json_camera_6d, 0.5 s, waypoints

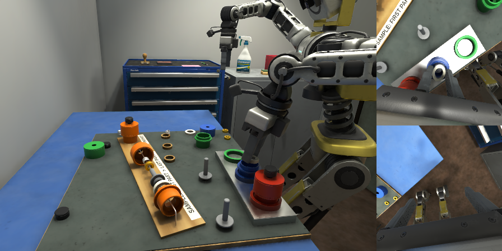R 166 -267 1073, -3 93 35, 31 -33 89, 110. L 148 67 567, -21 85 49, 65 -25 72, 29. Base. Camera 1170, 3 -93 -35
{"right": {"position": [0.166, -0.267, 1.073], "rotation": [-0.952, -0.134, 0.276, 0.305, -0.328, 0.894], "gripper": 0.110}, "left": {"position": [0.148, 0.067, 0.567], "rotation": [-0.734, -0.465, 0.495, 0.646, -0.252, 0.720], "gripper": 0.029}, "base": [0.000, 0.000, 0.000]}

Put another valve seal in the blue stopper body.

{"right": {"position": [0.166, -0.267, 1.073], "rotation": [-0.952, -0.135, 0.276, 0.305, -0.328, 0.894], "gripper": 0.110}, "left": {"position": [0.147, 0.076, 0.570], "rotation": [-0.734, -0.465, 0.495, 0.645, -0.252, 0.721], "gripper": 0.027}, "base": [0.000, 0.000, 0.000]}
